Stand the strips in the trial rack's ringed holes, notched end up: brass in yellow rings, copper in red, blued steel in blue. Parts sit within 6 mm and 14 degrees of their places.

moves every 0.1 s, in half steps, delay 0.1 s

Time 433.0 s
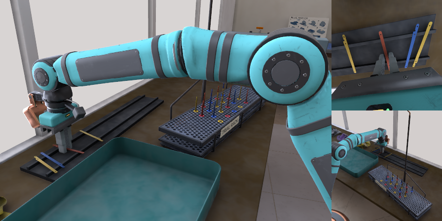C523 R430602415500600501463500407010

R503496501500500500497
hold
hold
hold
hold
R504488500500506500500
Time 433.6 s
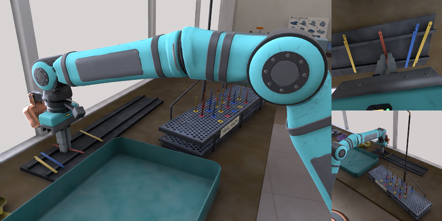C523 R430602415500600501463500407007

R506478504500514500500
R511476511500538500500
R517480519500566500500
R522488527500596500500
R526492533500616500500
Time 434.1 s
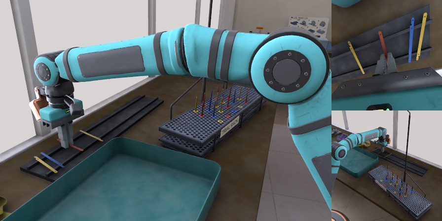C523 R431599417500600500441501419007

R529496536501628502500
R529496537502632501500
R530496537500632500500
R530498539500632500500
R530498537500632500500
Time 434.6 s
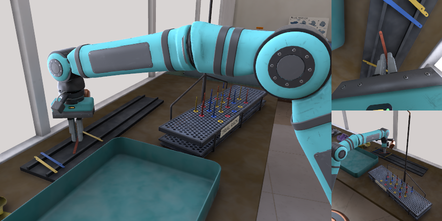C523 R437599425500600500400500499007

R529498538500632500500
R530496539500634500500
R531496538500634500500
R530496538500634500500
R530496536500632500500
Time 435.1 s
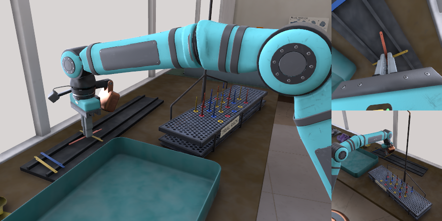C523 R443599433500600500443500582007

R528498536500626500500
R525500533500616500500
R523504527500594500500
R519508521500572500500
R512514512500544500500
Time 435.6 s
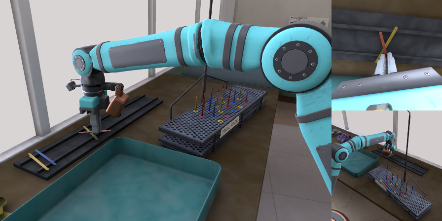C523 R448599440500600500523500597007

R505516505
R503512501
hold
hold
R500508500502500499507
hold
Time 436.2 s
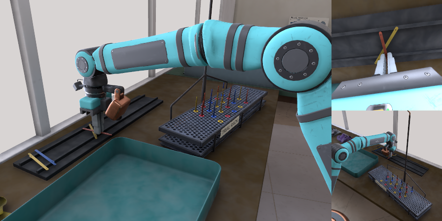C523 R449601441499600500536500593007

hold
R502508499499498498500
hold
hold
hold
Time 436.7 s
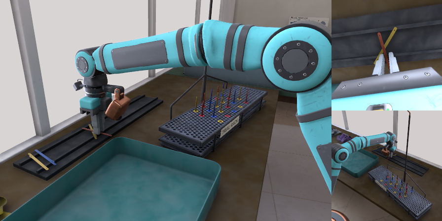C523 R449601441500600500537500593014

R502496499
R504484499503498501500
R509474494506498510500
R520466490509498522500
R533470485515500537500
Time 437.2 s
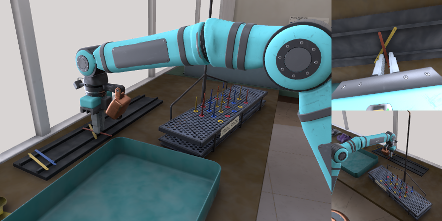C523 R449599441497600501536500593014

R543482483518500547500
R543490483519500549500
R539494485517500543500
R528496489512500532500
R519496493508500521500
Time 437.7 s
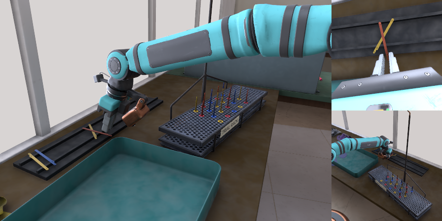C523 R456596437467593513536500593014

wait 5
R502498499
hold
R501498497
hold
hold
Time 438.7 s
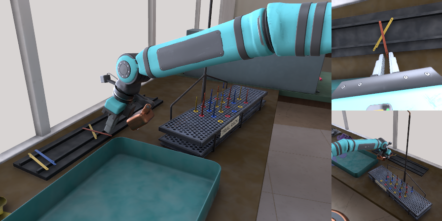C523 R458596437461591515536500593014

hold
R502504499502504506500
R502510499504508509500
R502520499504508509500
R502524499503506507500
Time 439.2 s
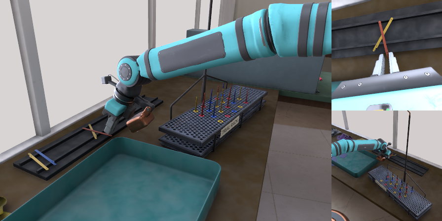C523 R458597437459589517539500592014

R502524499
R502518499
hold
hold
hold
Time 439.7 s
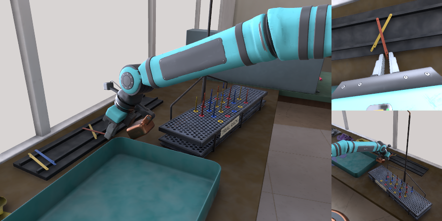C523 R458602437457588519540500592014

hold
R503498501500500500497
hold
R502498499500500500497
R502496499
hold
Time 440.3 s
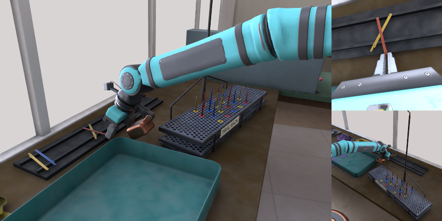C523 R458602437457588519540500592008

hold
hold
R502498499500500500496
R502498499500500500497
hold
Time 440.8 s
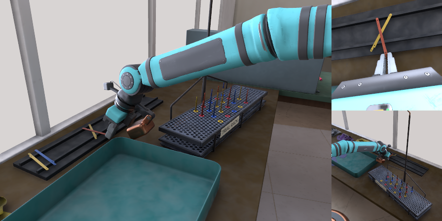C523 R458602437457588519540500592007

hold
hold
hold
R502496499500500500506
hold
hold
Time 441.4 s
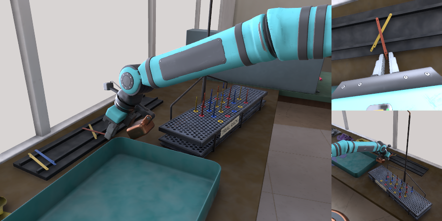C523 R458602437457588519540500592013

hold
hold
hold
R501500502
R497502503
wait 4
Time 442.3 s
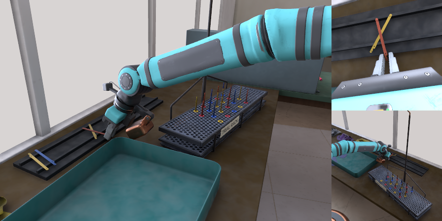C523 R457602437457588519540500592013

R502496499501500502497
R502498499501500502496
hold
R502498499500500500497
R502496499
hold
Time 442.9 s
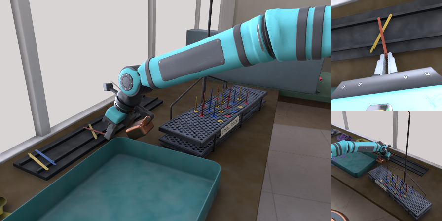C523 R457602437457588519540500592008

hold
hold
R502482499
R504464500502498499500
R518444501510488498500
R535430505520472496500
